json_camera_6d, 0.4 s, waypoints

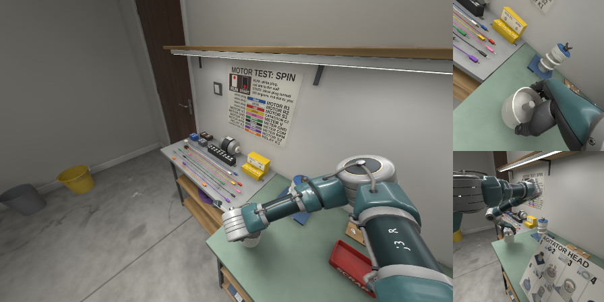R 91 311 597, 1 81 58, 70 -42 58, 84, tips 15 2 125, 21 103 125, 4 98 126, -12 93 122, -27 96 106. Base. Head 0 35. Camera 706, 0 -82 -58
{"arm": {"position": [0.091, 0.311, 0.597], "rotation": [-0.716, -0.400, 0.572, 0.698, -0.420, 0.579], "gripper": 0.084, "thumb": [0.015, 0.002, 0.125], "index": [0.021, 0.103, 0.125], "middle": [0.004, 0.098, 0.126], "ring": [-0.012, 0.093, 0.122], "little": [-0.027, 0.096, 0.106]}, "base": [0.000, 0.000, 0.000], "head": [0.001, 0.611]}

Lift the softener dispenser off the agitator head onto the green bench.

{"arm": {"position": [0.086, 0.353, 0.621], "rotation": [-0.715, -0.401, 0.573, 0.699, -0.417, 0.581], "gripper": 0.069, "thumb": [0.018, 0.055, 0.114], "index": [0.020, 0.074, 0.129], "middle": [0.005, 0.080, 0.125], "ring": [-0.012, 0.088, 0.122], "little": [-0.027, 0.096, 0.107]}, "base": [0.000, 0.000, 0.000], "head": [0.001, 0.611]}
